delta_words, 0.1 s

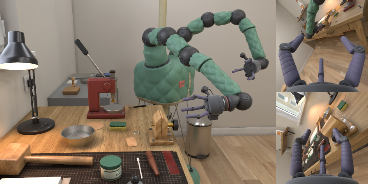R 197 351 979, -99 10 -9, -3 46 89, 68. L 600 282 1425, -77 7 -64, -61 25 75, 102. Camera 487, 0 28 96, 100 0 0

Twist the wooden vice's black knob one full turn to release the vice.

R right 14 down 45 away 7 tipnear 6 ccw 1 tipleft 2 open 3 L right 0 tipaway 0
